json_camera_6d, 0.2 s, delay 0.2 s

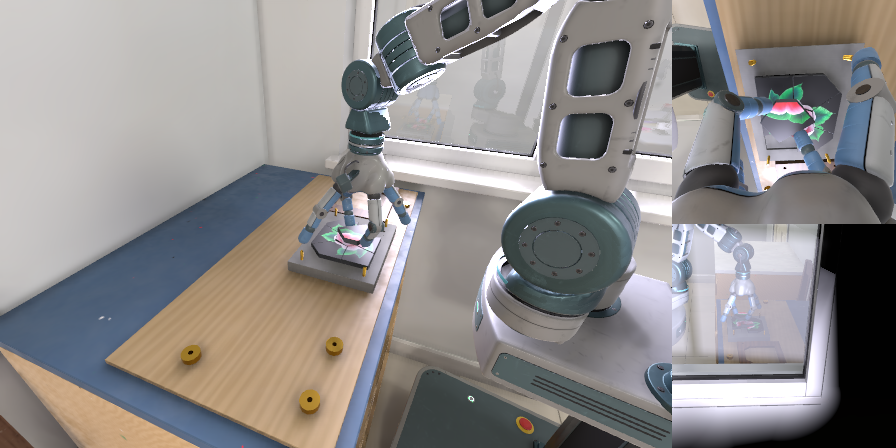R 43 11 600, -4 86 51, -38 -49 79, 48, tips 0 -34 157, 109 0 150, 0 34 158, -110 0 149. Base. Camera 393, 4 -86 -51
{"arm": {"position": [0.043, 0.011, 0.600], "rotation": [-0.925, 0.157, -0.347, -0.378, -0.486, 0.788], "gripper": 0.048, "thumb": [0.000, -0.034, 0.157], "index": [0.109, 0.000, 0.150], "middle": [0.000, 0.034, 0.158], "ring": [-0.110, 0.000, 0.149]}, "base": [0.000, 0.000, 0.000]}

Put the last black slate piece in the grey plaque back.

{"arm": {"position": [0.074, -0.007, 0.657], "rotation": [-0.987, -0.111, 0.116, 0.156, -0.501, 0.851], "gripper": 0.033, "thumb": [0.000, -0.030, 0.156], "index": [0.109, 0.000, 0.150], "middle": [0.000, 0.028, 0.156], "ring": [-0.110, 0.000, 0.150]}, "base": [0.000, 0.000, 0.000]}
